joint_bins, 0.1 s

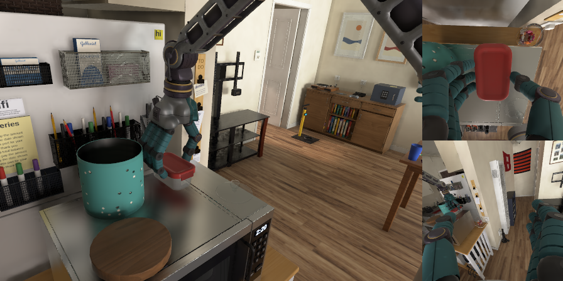R joints 20 19 -5 126 77 73 -50, 607 -95 660, 38 92 -7, 90 -38 -19, 202, tips 0 -119 232, 37 116 235, 0 116 235, -37 116 235. L joints 60 21 -3 91 -9 45 78, 346 859 402, 5 7 -100, 73 -69 -1, 91, tips 0 61 232, 37 -58 235, 0 -58 235, -37 -58 235. Torso joints 369. Camera -453 718 825, 92 2 -39, 5 -100 7

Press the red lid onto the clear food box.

128 128 128 128 128 128 128 255 128 128 128 128 128 128 128 128 128 128 128 128 128 129 128 128 128 128 128 97 128 128 128 128 128 128 128 128 128 128 128 128 128
